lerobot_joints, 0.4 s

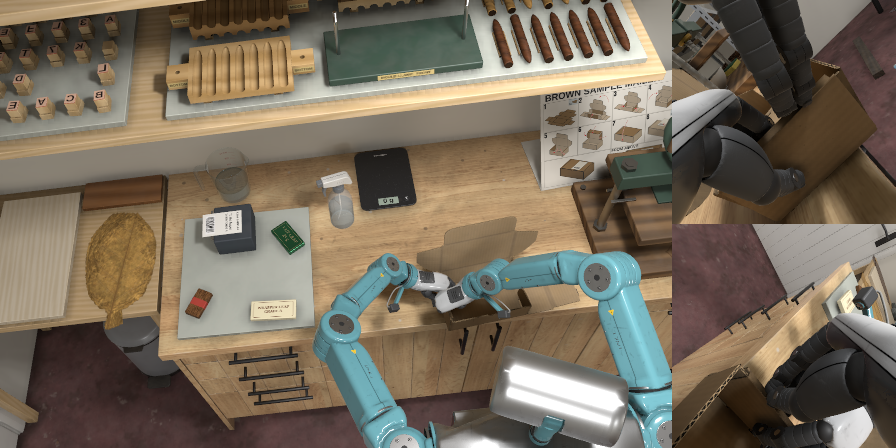R joints 118 -3 -141 87 -20 13 111, 475 65 91, 29 -5 -96, -13 99 -9, 0, tips 14 45 123, 20 52 125, 4 49 125. L joints 87 26 -113 64 -24 45 90, 525 73 40, 0 -24 -97, 0 97 -24, 5, tips 15 -39 124, 21 -60 125, 4 -58 125. Torso joints 382. Base. Camera -240 290 1676, 54 2 -84, -8 -99 -8
{"right_j1.pos": 118.3, "right_j2.pos": -3.5, "right_j3.pos": -140.6, "right_j4.pos": 87.2, "right_j5.pos": -20.3, "right_j6.pos": 12.5, "right_j7.pos": 110.7, "right_grip.pos": 0, "right_thumb_x.pos": 13.9, "right_thumb_y.pos": 44.9, "right_thumb_z.pos": 123.3, "right_index_x.pos": 20.4, "right_index_y.pos": 52.0, "right_index_z.pos": 125.2, "right_middle_x.pos": 3.9, "right_middle_y.pos": 49.2, "right_middle_z.pos": 124.7, "left_j1.pos": 87.2, "left_j2.pos": 26.5, "left_j3.pos": -113.4, "left_j4.pos": 64.2, "left_j5.pos": -23.8, "left_j6.pos": 45.3, "left_j7.pos": 89.8, "left_grip.pos": 5, "left_thumb_x.pos": 14.9, "left_thumb_y.pos": -39.1, "left_thumb_z.pos": 123.9, "left_index_x.pos": 21.0, "left_index_y.pos": -60.2, "left_index_z.pos": 124.9, "left_middle_x.pos": 4.0, "left_middle_y.pos": -58.3, "left_middle_z.pos": 125.3, "t1.pos": 382.2, "forward.pos": 0.0, "left.pos": 0.0, "turn_left.pos": 0.0}

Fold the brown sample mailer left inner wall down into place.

{"right_j1.pos": 115.9, "right_j2.pos": -0.6, "right_j3.pos": -137.2, "right_j4.pos": 87.4, "right_j5.pos": -26.6, "right_j6.pos": 11.9, "right_j7.pos": 114.3, "right_grip.pos": 13, "right_thumb_x.pos": 15.3, "right_thumb_y.pos": 32.2, "right_thumb_z.pos": 124.4, "right_index_x.pos": 21.4, "right_index_y.pos": 61.7, "right_index_z.pos": 125.2, "right_middle_x.pos": 4.4, "right_middle_y.pos": 58.8, "right_middle_z.pos": 124.9, "left_j1.pos": 86.9, "left_j2.pos": 26.3, "left_j3.pos": -113.3, "left_j4.pos": 63.8, "left_j5.pos": -23.7, "left_j6.pos": 45.4, "left_j7.pos": 89.5, "left_grip.pos": 0, "left_thumb_x.pos": 15.5, "left_thumb_y.pos": -49.0, "left_thumb_z.pos": 120.6, "left_index_x.pos": 21.7, "left_index_y.pos": -55.6, "left_index_z.pos": 122.8, "left_middle_x.pos": 4.3, "left_middle_y.pos": -53.3, "left_middle_z.pos": 123.3, "t1.pos": 383.8, "forward.pos": 0.0, "left.pos": 0.0, "turn_left.pos": 0.0}
